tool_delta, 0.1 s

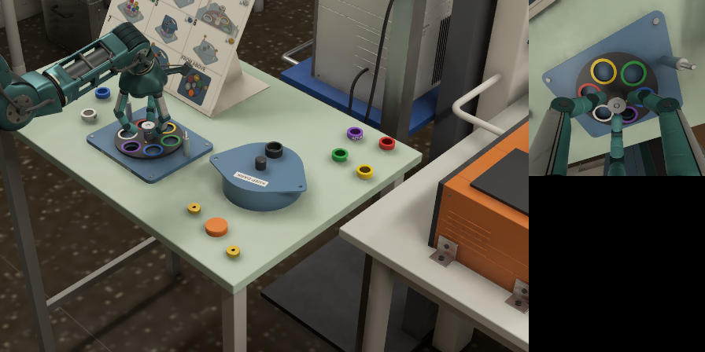R -233 1047 1524, 0 100 0, -18 0 -98, 37, tips 0 -27 152, 23 13 153, -23 13 152. Base. Camera 1979, 1 61 79, 100 -1 0

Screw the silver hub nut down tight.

R501499500500500498499t500501500i498499500m500500500 B500500500
